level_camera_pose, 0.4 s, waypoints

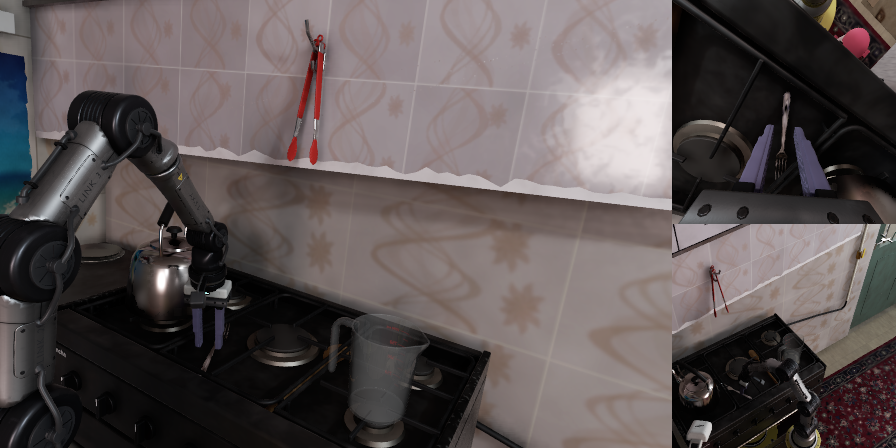R -209 455 801, 1 98 18, -100 0 2, 29. Camera 507, 2 22 97, 99 -11 0
R448614450501598518400500502029

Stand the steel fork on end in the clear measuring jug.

R447620445500598517400500501029
